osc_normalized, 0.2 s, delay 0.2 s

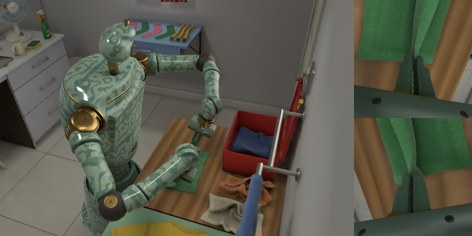R 428 -162 62, -31 24 -92, 94 -2 -33, 3. L 433 60 62, -33 -17 -93, -94 1 33, 4. Base. Camera 752 -948 1026, -29 74 -61, 94 34 -4

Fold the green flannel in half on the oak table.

[0.069, 0.008, -0.031, 0.000, 0.019, 0.000, 0.94, 0.052, 0.006, -0.029, 0.014, -0.106, -0.014, 0.94, 0.000, 0.000, 0.000]
